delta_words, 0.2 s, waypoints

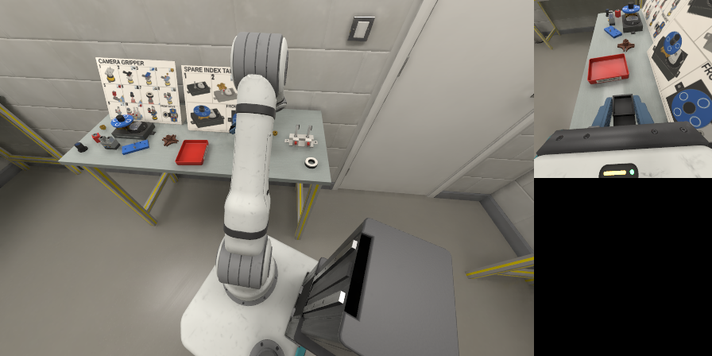R -144 510 678, -79 61 7, 9 1 100, 37. Base. Head -62 52. Camera 632, 0 79 62, 100 0 0

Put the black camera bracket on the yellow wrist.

R down 5 tipaway 0 close 37 B500500500
